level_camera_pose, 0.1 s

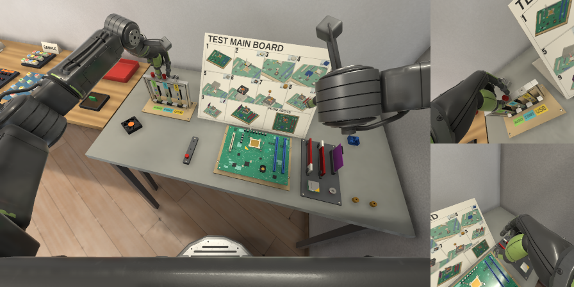R 245 314 325, -9 83 56, 97 -5 23, 19, tips 15 23 125, 15 70 125, 6 44 74, -10 40 66, -21 39 60. L -189 433 592, 0 100 1, -25 1 -97, 0, tips 4 -37 125, 27 -57 125, 7 -44 69, -10 -42 63, -22 -41 56. Base. Head 0 56. Camera 587, 0 83 56, 100 0 0
R561579331491583556597495523019t500500500i500500500m500500500r500500500l500500500 L453608398500600501475501403000t500500500i500500500m500500500r500500500l500500500 B500500500 E500500

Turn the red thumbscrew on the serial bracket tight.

R561578331491582556597495523019i499499500m500500499l500500499 L453608398500600501474501403006t507506500i493494500
